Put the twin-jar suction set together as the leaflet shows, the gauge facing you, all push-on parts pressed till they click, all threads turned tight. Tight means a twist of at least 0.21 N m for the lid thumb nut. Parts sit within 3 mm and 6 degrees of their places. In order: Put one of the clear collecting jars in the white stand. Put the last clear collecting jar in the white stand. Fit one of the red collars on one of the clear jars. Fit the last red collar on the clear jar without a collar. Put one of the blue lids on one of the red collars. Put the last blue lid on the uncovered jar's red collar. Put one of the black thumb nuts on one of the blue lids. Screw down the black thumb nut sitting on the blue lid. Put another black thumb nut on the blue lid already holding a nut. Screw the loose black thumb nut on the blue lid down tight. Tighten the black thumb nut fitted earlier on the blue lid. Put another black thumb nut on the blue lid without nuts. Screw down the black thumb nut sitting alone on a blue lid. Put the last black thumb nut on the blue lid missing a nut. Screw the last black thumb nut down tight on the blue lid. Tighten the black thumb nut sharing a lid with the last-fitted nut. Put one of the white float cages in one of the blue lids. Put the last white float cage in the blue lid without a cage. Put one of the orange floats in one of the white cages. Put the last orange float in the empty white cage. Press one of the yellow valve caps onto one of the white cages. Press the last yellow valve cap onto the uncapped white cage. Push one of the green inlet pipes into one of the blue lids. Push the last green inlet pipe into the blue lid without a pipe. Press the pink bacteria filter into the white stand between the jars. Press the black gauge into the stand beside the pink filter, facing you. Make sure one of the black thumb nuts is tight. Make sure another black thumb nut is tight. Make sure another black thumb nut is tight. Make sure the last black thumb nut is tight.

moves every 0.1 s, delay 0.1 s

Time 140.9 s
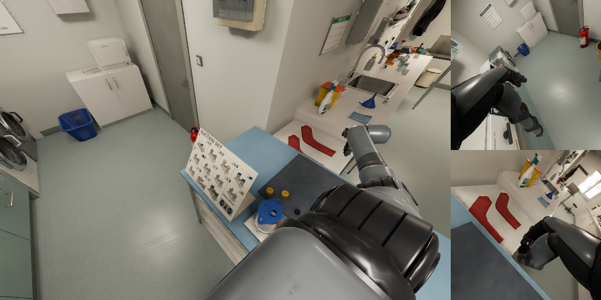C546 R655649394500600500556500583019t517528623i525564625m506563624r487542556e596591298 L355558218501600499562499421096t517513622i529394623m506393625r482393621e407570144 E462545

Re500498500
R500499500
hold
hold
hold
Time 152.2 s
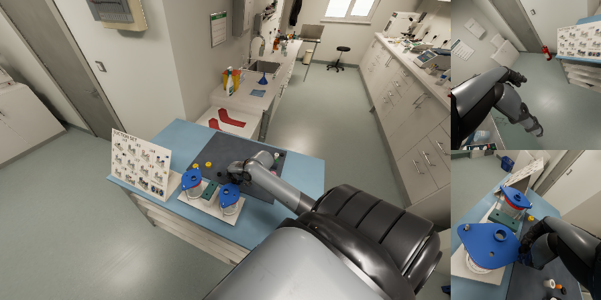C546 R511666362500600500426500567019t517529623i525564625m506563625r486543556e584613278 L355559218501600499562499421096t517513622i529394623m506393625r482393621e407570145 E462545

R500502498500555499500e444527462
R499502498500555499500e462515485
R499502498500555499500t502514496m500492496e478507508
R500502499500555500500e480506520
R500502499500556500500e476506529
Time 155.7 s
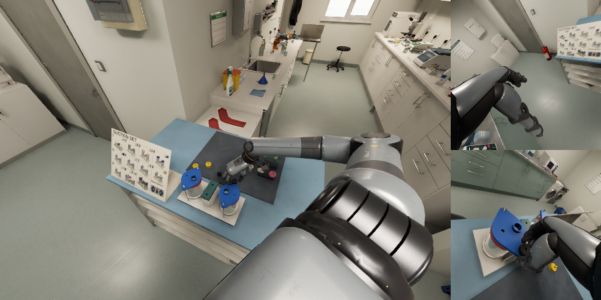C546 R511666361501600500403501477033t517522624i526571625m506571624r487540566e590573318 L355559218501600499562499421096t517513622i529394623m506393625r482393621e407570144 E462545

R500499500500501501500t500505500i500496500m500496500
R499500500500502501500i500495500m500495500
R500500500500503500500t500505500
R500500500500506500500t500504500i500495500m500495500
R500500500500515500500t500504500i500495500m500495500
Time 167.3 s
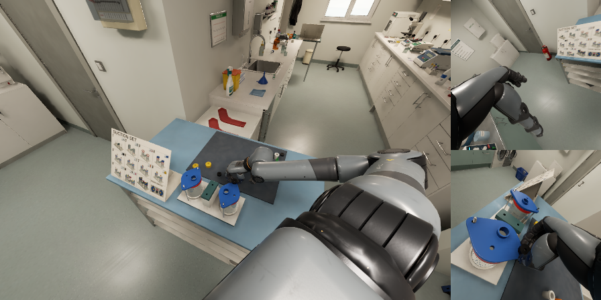C546 R510666361500600499413501549019t515528623i525564625m506563624r487540563e597576307 L355558218501600499562499421096t517513622i529394623m506393625r482393621e407570144 E462545

R499500499501549500500t504516496r500500497
R500500499501553500500
R499500500500553500500r500501497
R499500500500553499500
R499500500501553499500e446538486
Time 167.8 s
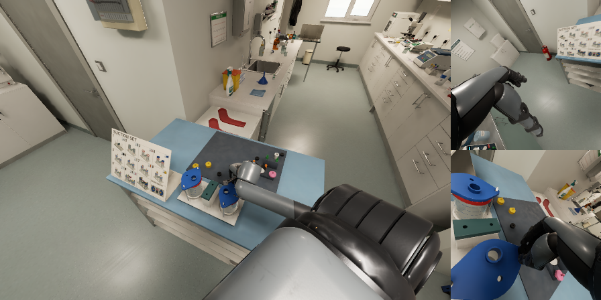C546 R511666362499600499485501599018t516528623i525564625m506562624r487541559e587610281 L355559218501600499562499421096t517513622i529394623m506393625r482393621e407570145 E462545

R499500500501553499500r500501498
R499500500500553499500
R499500501500552499500e440517507
R499500500500548499500
R499499500500529499500
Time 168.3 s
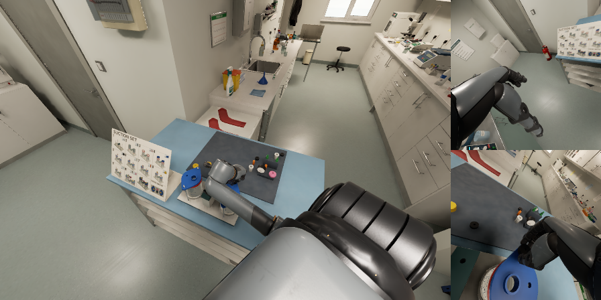C546 R511666362500600500574500567018t516528623i525564625m506562624r486542557e557625278 L355559218500600499562499421096t517513622i529394623m506393625r482393621e407570145 E462545

hold
R500499500500502500500
hold
Rt504514497i499491498m500494498r500501500
Rt502508498i500495499m500497499
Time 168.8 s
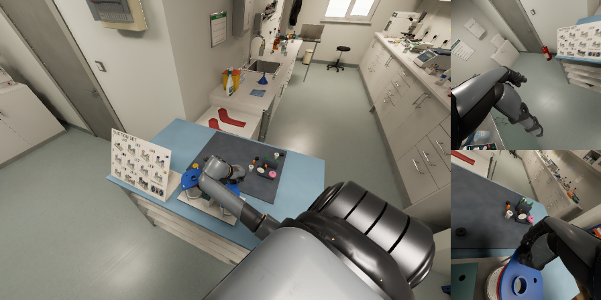C546 R511666362500600500584500554018t516528623i525564625m506562624r486542556e548626280 L355559218501600499562499421096t517513622i529394623m506393625r482393621e407570144 E462545

R499500500500498500500t501502500i500498500m500499500r500499500
R499500500500491500500t500499500i500500499m500500499r500499500
R500500501499473500500t500499500i500501500m500501500
R500501501499456500500t500498500i500502500m500502500e550490495
R500500500500449500500t500498500i500502500m500503500
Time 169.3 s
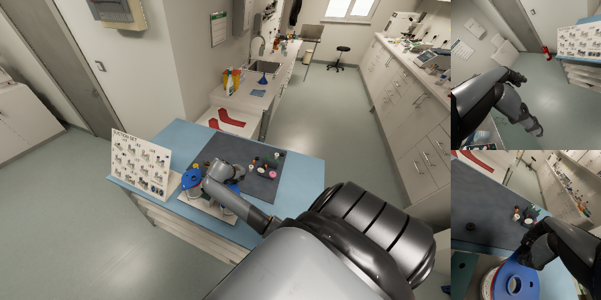C546 R511666362501600499566500575022t516526624i525566625m506564625r487542556e554626279 L355559218501600499562499421096t517513622i529394623m506393625r482393621e407570144 E462545

R500500499500448501500t500495500i501505500m500507500r500500502
R500500499500448501500t500495499m500507499r500499505e558470505
R500500499500448501500t500497500m500504500r500500506
R500500499499448501500t501500500r500499506
R501500500499448501500r500499505
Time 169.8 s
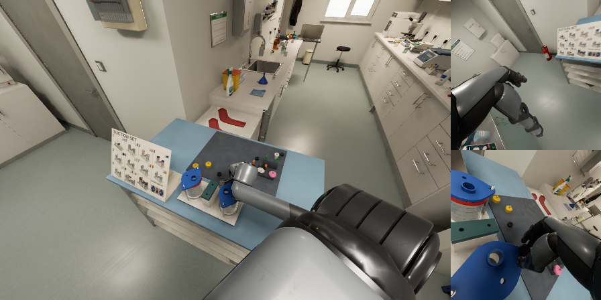C546 R510666361501600500474501596034t516521623i526571625m506571624r487541562e584612280 L355559218501600499562499421096t517513622i529394623m506393625r482393621e407570145 E462545

R501499501500449501500r500499504e534437547
R500499501500451501500
R501499501499461501500
R502498502499469501500
R502499502499474500500
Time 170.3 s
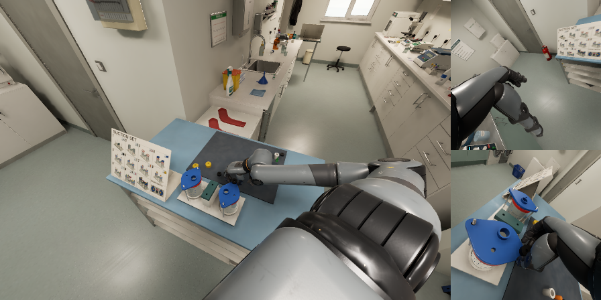C546 R510666360501600500410501543033t517522624i526571625m506571625r487540566e598580304 L355558218500600499562499421096t517513622i529394623m506393625r482393621e407570144 E462545

R503499503500475500500
R502499503500473500500
R500498501499471500500e490510508
R499498499498470500500e492526500
R500499499499477500500
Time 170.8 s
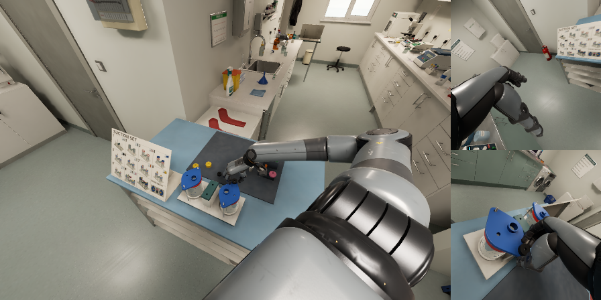C546 R511666361501600500400501493033t517522624i526571625m506571625r487540566e592569317 L355559218501600499562499421096t517513622i529394623m506393625r482393621e407570144 E462545

hold
R499499500499498500500
hold
Ri500497499m500499500
Rt500505500i499493499m500495500
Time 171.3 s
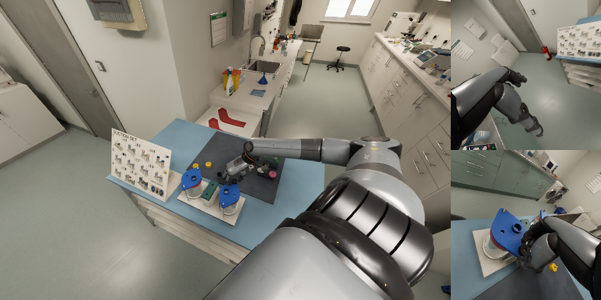C546 R511666361500600500403500478032t517522624i526571625m506571625r487540566e590575317 L355559218501600499562499421096t517513622i529394623m506393625r482393621e407570144 E462545

R500500501500501500500m500495500
R500500501500502501500m500495500
R501500500500504500500t500504500i500501500m500495500
R501500500500512500500t500499500m500495500
R501501500501523500500t500500499i500499500m500499500
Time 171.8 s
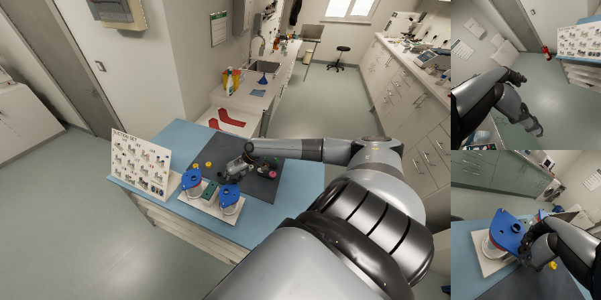C546 R511666361500600499401500483022t517527624i525567625m506565625r487540566e591574317 L355559218501600499562499421096t517513622i529394623m506393625r482393621e407570144 E462545

R501501500501529500500t500506498i500495499m500498498r500500499
R500500500500530500500t501513497i499493498m500495497r500500497e511495489
R499500499500530501500t501515497i499492498m500493497
R498499498500529501500r500500497
R498499498500529501500t502514496i499492498r500500497
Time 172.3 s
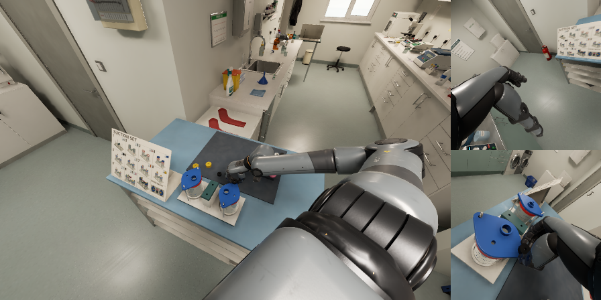C546 R511666361501600499407501536019t516529623i525565624m506563624r487540564e596572312 L355559218501600499562499421096t517513622i529394623m506393625r482393621e407570144 E462545

R498500499501536500500t504514496
R498500499501546500500r500500497
R499500499501551500500r500500497
R499500500501553500500
R498500500500553499500r500501498e453550470
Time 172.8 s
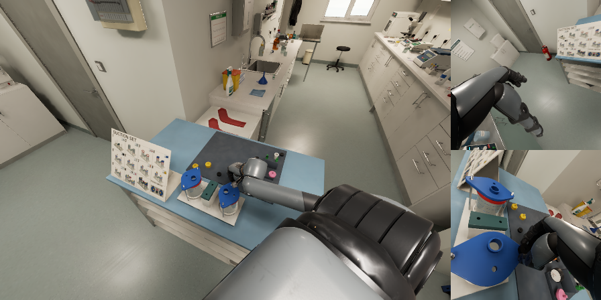C546 R511666362500600499459500591019t516529623i525565624m506563624r487540559e593602287 L355559218500600499562499421096t517513622i529394623m506393625r482393621e407570145 E462545

R498500501500553499500
R499500501501552499500
R499499501501552499500r500501499e441527499
R499499501500553499500
R499499501500552499500
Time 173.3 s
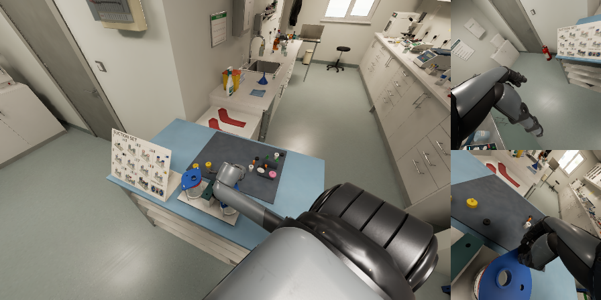C546 R511666362499600500553500585019t516529623i525565624m506563624r487542557e565623277 L355559218500600499562499421096t517513622i529394623m506393625r482393621e407570145 E462545

R499499501500537499500
R499499501500516499500
R499499501500504500500
hold
Rt503513496i499493498m500495498r500501499
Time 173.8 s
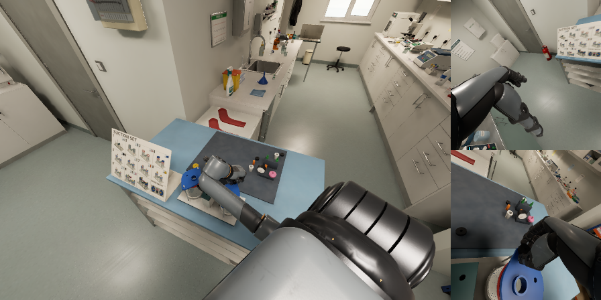C546 R511666362500600500584500554019t516529623i525565624m506563624r487542557e547627279 L355559218501600499562499421096t517513622i529394623m506393625r482393621e407570145 E462545

R499499501499498499500t501506499i500497499m500498499e504499503
R499499501499496499500t499500500i500501500m500501500r500499500
R500499501500482500500t500499500i500501500m500501500r500499501
R500500501500462501500t500498500i500501500m500502500
R500500500500450500500t500498500i500502500m500502500e557486494
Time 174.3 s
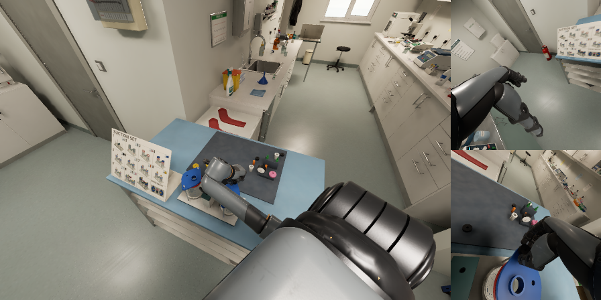C546 R511666362500600500572500570022t516527623i525566624m506565625r487542557e552626279 L355559218501600499562499421096t517513622i529394623m506393625r482393621e407570144 E462545

R501500499500448500500t500497500i500504500m500504500
R501500499499447501500t500496500i500503500
R500500500499447501500e556466510
R499500500500448501500t500499500m500503500r500499503
R500500500500448501500t501500500i500501500r500499505
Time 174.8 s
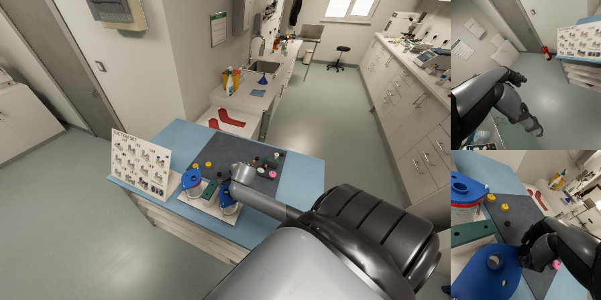C546 R511666362501600499482501598030t516522623i526570624m506569625r487542557e582614280 L355559218501600499562499421096t517513622i529394623m506393625r482393621e407570145 E462545

R501499500500448501500r500498506
R500499500499449501500r500499506
R501499501499456501500
R501498503500466501500r500500503e499435552
R501498503500472501500
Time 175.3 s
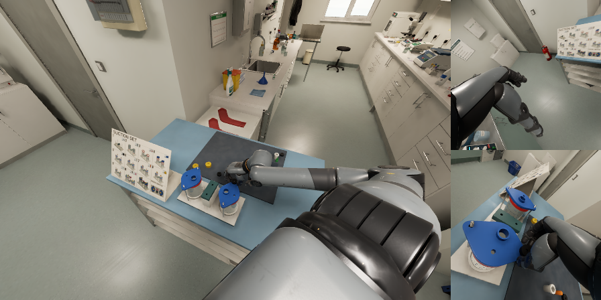C546 R510666361501600500412501547032t517523623i526571624m506571625r487540566e598584302 L355559218500600499562499421096t517513622i529394623m506393625r482393621e407570144 E462545

R503498503500474500500
R503499503500473499500
R501499501499472500500e490505510
R499498499498470501500
R500499499499473501500
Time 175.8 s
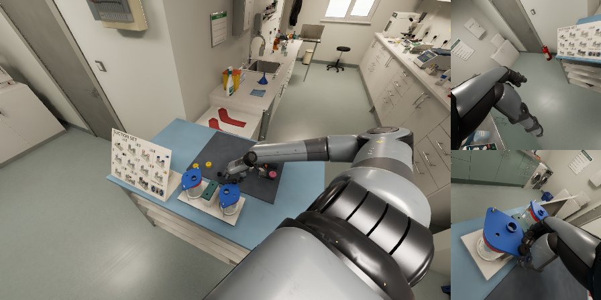C546 R511666361501600500400501497032t517523623i526571624m506571625r487540567e592568317 L355559218501600499562499421096t517513622i529394623m506393625r482393621e407570144 E462545

R499499500499485500500
R499499500499495500500
hold
hold
Rt500503500i500497500m500496500
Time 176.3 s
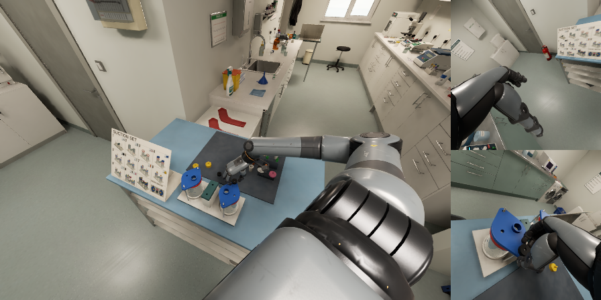C546 R511666361500600499402500478032t517523623i526571624m506571625r487540567e590573318 L355559218501600499562499421096t517513622i529394623m506393625r482393621e407570144 E462545

R500500500501501500500t500504500i500496500m500495500
R500500500501503500500t500504500i500496500m500495500
R500500500500506499500t500504500i500496500m500495500
R500500500500515499500t500503500i500496500m500495500
R500500500500524500500t500500501i500501500m500495500
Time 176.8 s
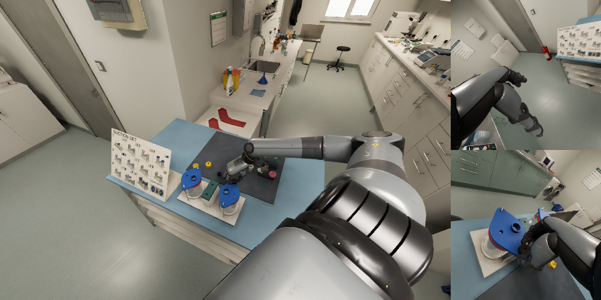C546 R511666361501600500401501485022t517527623i525566625m506565625r487540567e590572318 L355559218501600499562499421096t517513622i529394623m506393625r482393621e407570144 E462545

R501500500501528500500i500499500m500499500
R501501500500528501500t501506499i500496499m500498499r500500499e511498488
R499501498500527501500t501512496i499493498m500495497r500500497e515522475
R499501498500527501500t502516495i499492498m500493497e515541464
R499500499501528501500r500500497
